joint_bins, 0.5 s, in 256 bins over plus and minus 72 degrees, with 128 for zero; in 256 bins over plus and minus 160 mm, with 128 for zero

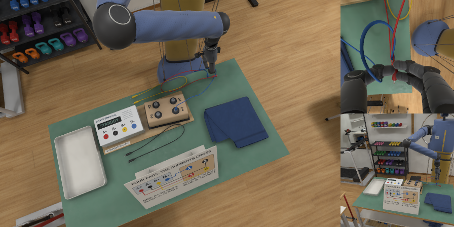R joints 87 10 -120 122 -60 -21 11, 469 86 109, 3 10 -99, -99 -9 -4, 0, tips 0 -17 160, 15 0 159, -15 8 162. Torso joints 927. Base. Camera 1032 -166 1047, -30 0 -95, 9 100 -3

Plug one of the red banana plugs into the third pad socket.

123 153 135 141 145 112 165 0 128 128 128 128 128 128 128 128 128 128 128 128 128
